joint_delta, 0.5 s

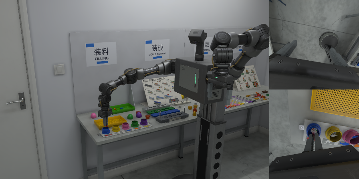R joints 82 15 -109 36 -71 12 -1, 661 -300 879, 1 0 -100, -91 -43 -1, 6. L joints 0 138 4 108 -75 46 116, 352 522 1288, 0 0 -100, 0 -100 0, 110. Torso joints 803. Base. Camera 1189 1353 1660, -41 -87 -28, -90 43 0

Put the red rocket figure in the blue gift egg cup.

R497484485465501520486494 L490502502493502501499500 B501500500
